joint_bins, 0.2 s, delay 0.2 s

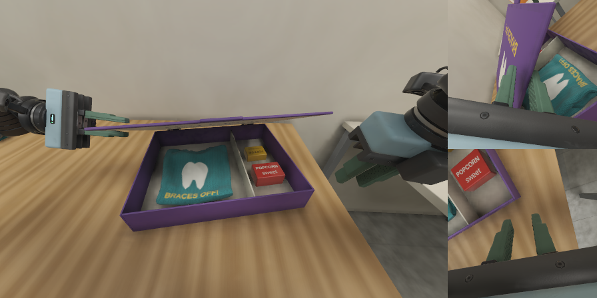R joints 152 56 -84 128 -76 94 81, 433 -215 165, 27 7 -96, -11 -99 -10, 27. L joints 136 73 -92 102 -12 58 -134, 513 237 208, 9 -98 -17, -55 10 -83, 19. Torso joints 254. Base. Head 3 38. Camera 246 4 367, 79 4 -62, 5 -100 0

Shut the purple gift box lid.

126 115 130 138 116 120 138 49 125 132 129 134 124 124 121 43 128 128 128 128 128 128
